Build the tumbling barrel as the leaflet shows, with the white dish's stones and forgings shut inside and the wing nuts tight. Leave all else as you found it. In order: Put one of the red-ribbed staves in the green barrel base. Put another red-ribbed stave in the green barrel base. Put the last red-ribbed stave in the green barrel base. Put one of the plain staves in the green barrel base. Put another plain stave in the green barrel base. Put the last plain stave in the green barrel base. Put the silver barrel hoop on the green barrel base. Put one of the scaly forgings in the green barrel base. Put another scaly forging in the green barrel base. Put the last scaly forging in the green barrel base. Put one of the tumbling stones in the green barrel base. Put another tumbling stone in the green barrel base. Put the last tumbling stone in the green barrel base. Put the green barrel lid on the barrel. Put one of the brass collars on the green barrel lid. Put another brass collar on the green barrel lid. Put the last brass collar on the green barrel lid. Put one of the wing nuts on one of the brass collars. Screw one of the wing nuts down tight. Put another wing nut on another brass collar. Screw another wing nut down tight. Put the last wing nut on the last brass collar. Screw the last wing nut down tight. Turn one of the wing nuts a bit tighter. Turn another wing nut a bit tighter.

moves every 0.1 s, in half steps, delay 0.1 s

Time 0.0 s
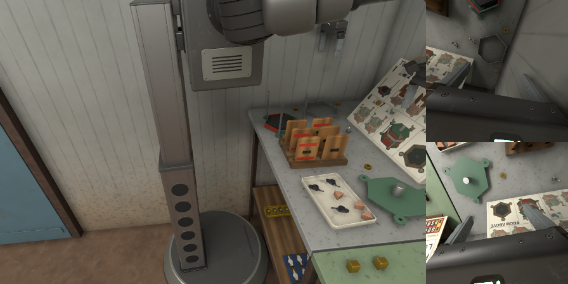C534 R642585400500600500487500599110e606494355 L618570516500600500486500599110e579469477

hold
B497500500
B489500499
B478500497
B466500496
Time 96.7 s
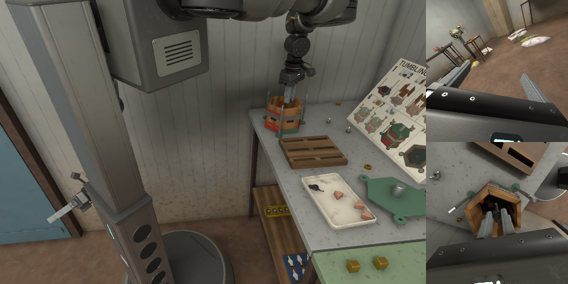C534 R571606478500600500426500433019e572513423 L348664384431514429451563560110e397590447

hold
hold
hold
R498510501
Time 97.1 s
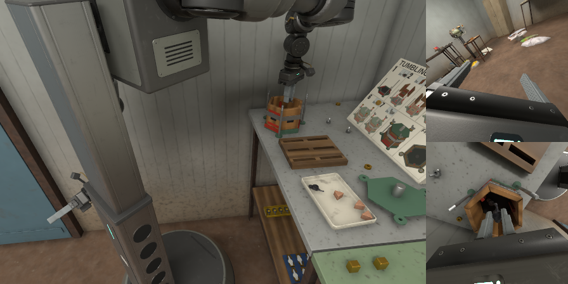C534 R571606478500600500426500433019e572513423 L348664384431514429451563560110e397590446

R500524500
R500544500
R503560501
R500572500
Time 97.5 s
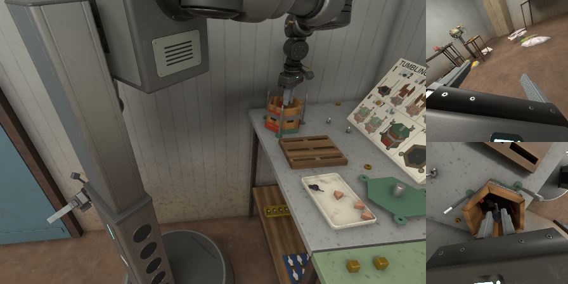C534 R571610478500600500426500433019e570516423 L348664384431514429451563560110e397590446

R500572500
R500562500
R500550500
R500532500
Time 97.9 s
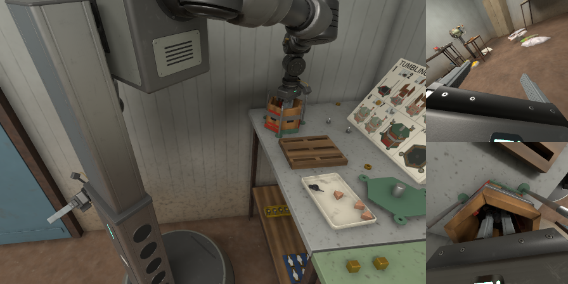C534 R571626478500600500426500433019e564527426 L348664384431514429451563560110e397590446

R500518500500500500510
R500506500500500500508
hold
hold
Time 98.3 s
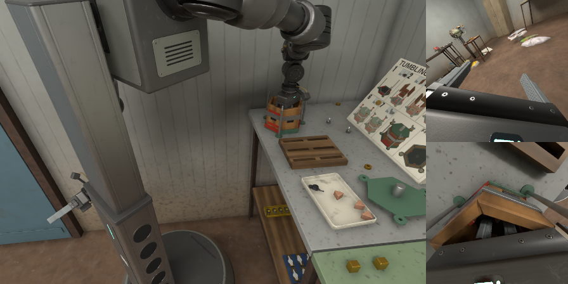C534 R571629478500600500426500433029e563529427 L348664384431514429451563560110e397590446

hold
hold
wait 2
R500486500
R500468500
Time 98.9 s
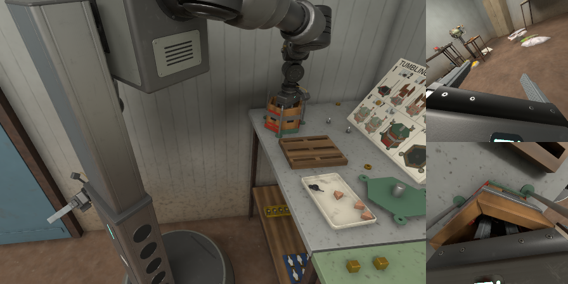C534 R571628478500600500426500433027e563528427 L348664384431514429451563560110e397590446

R502442499
R500422496e536446483
R505404488e544432476
R506400474
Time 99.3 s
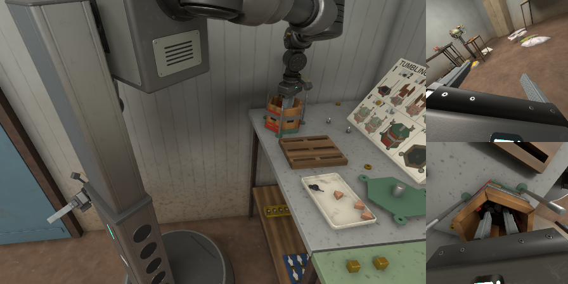C534 R571613478500600500426500433027e570518423 L348664384431514429451563560110e397590447

R514418449500498500500
R521440425e558448430
R525474403498496501500e555462413
R524500389499496503500e552484403
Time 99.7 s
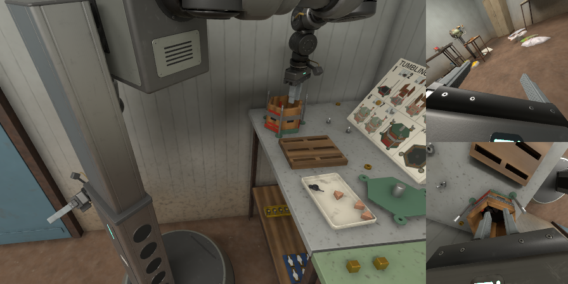C534 R574601467501600501427501432027e579509413 L348664384431514429451563560110e397591446

R520522382499494503500
R519532380498494501500
R513540381
R507544383500496500500
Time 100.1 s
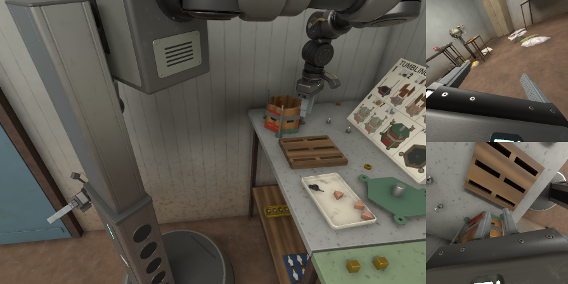C534 R579606440500600500429500429027e590510387 L348664384431514429451563560110e397591446

R501546384500494500500
R498544383500494500500
R493544383500496500500
R489544383500496500500
